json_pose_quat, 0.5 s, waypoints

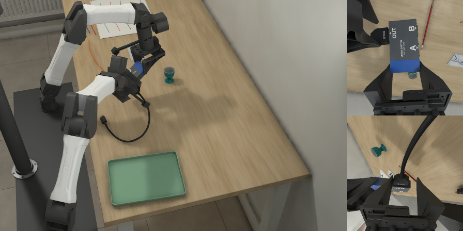R 400 243 907, 30 66 -69, -76 -27 -59, 60. L 448 330 952, 10 1 -100, -28 96 -2, 65. Camera 203 -1055 2068, 19 68 -70, 96 -27 0
{"right": {"position": [0.400, 0.243, 0.907], "rotation": [0.392, -0.796, 0.459, 0.038], "gripper": 0.060}, "left": {"position": [0.448, 0.330, 0.952], "rotation": [0.049, -0.144, 0.988, -0.003], "gripper": 0.065}}

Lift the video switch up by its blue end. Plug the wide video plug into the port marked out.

{"right": {"position": [0.352, 0.166, 0.965], "rotation": [0.364, -0.778, 0.511, 0.032]}, "left": {"position": [0.482, 0.329, 0.967], "rotation": [0.111, -0.079, 0.990, 0.032], "gripper": 0.055}}
